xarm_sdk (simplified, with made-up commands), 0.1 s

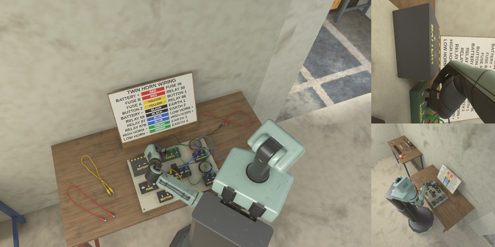R 246 508 63, 74 -16 -65, 25 97 6, 0, tips 22 44 129, 25 66 132, 8 54 75, -13 51 67. Base. Camera -411 11 1574, 49 26 -83, 51 -86 3
arm.set_servo_cartesian([245.9, 508.0, 62.6, 175.1, 49.0, 161.6])
arm.set_gripper_position(0)
arm.move_thumb(22.1, 43.9, 128.8)
arm.move_index(24.6, 66.3, 131.9)
arm.move_middle(8.3, 54.2, 75.5)
arm.move_ring(-13.4, 51.4, 67.0)
base.move(0.0, 0.0, 0.0)

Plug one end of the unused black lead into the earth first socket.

arm.set_servo_cartesian([244.8, 506.5, 54.7, 175.5, 48.9, 162.0])
arm.move_thumb(27.5, 66.1, 115.6)
arm.move_index(29.6, 42.8, 114.3)
arm.move_middle(8.3, 54.3, 75.9)
arm.move_ring(-13.4, 51.5, 66.9)
base.move(0.2, 0.0, 0.0)
